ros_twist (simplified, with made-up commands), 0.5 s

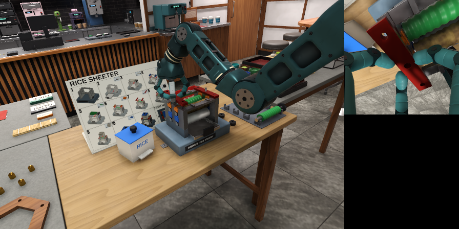R 571 -163 985, 0 1 -100, -100 0 0, 26, tips 0 -19 134, 23 13 137, -17 10 135. Base. Camera 231 445 1311, 43 -76 -48, -89 -46 -7

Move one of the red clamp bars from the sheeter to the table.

twist: {linear: {x: 0.023, y: 0.141, z: 0.009}, angular: {x: 0.00, y: -0.01, z: 0.16}}
gripper: {position: 0.012}
thumb: {thumb_x: 0.000, thumb_y: 0.000, thumb_z: 0.000}
index: {index_x: 0.000, index_y: 0.000, index_z: 0.000}
middle: {middle_x: 0.000, middle_y: 0.000, middle_z: 0.000}
cmd_vel: {linear: {x: 0.000, y: 0.000}, angular: {z: 0.000}}
